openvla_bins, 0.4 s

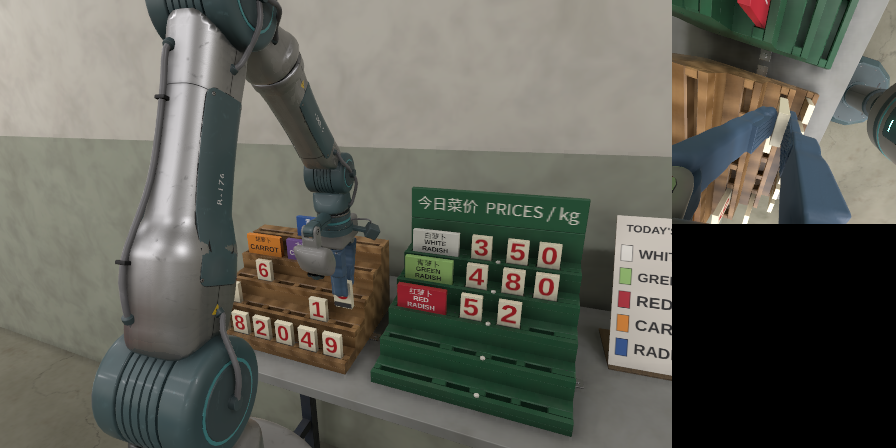R 11 132 888, 9 91 41, -43 41 -81, 11. Base. Camera 593, -6 -94 -35

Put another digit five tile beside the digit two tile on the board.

196 106 95 127 128 128 0 128 128 128
